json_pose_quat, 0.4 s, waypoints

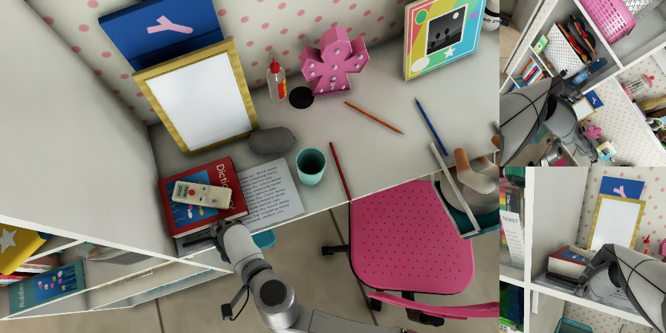R 724 -313 789, 58 5 -81, 61 -69 39, 0, tips 17 39 135, 17 61 135, 7 47 80, -11 43 72. L 587 12 1405, -17 -97 -18, -96 12 27, 104, tips 9 10 133, 25 -112 135, 7 -113 135, -11 -113 131. Camera 493 -305 1618, 27 -23 -94, -88 -46 -14
{"right": {"position": [0.724, -0.313, 0.789], "rotation": [0.096, 0.873, 0.381, 0.290], "gripper": 0.000, "thumb": [0.017, 0.039, 0.135], "index": [0.017, 0.061, 0.135], "middle": [0.007, 0.047, 0.080], "ring": [-0.011, 0.043, 0.072]}, "left": {"position": [0.587, 0.012, 1.405], "rotation": [0.543, 0.569, -0.515, 0.340], "gripper": 0.104, "thumb": [0.009, 0.010, 0.133], "index": [0.025, -0.112, 0.135], "middle": [0.007, -0.113, 0.135], "ring": [-0.011, -0.113, 0.131]}}

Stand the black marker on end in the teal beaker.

{"right": {"position": [0.704, -0.333, 0.787], "thumb": [0.017, 0.042, 0.133], "index": [0.017, 0.060, 0.135]}}
